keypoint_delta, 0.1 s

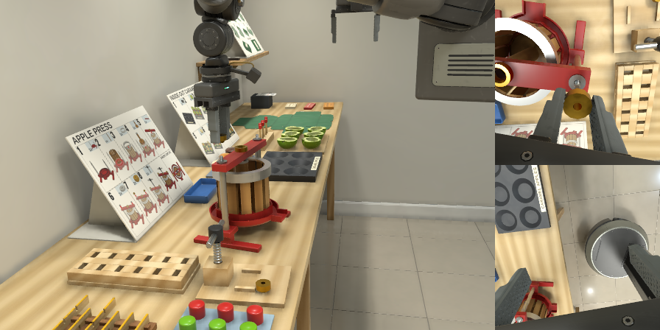R 318 69 1469, 0 100 0, 99 0 -12, 110. L -71 243 1024, -1 100 0, -50 0 -87, 28. Base. Camera 511, -1 29 96, 100 5 0

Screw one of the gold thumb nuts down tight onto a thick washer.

R500501500 L500506500514499524487499477 B500500500
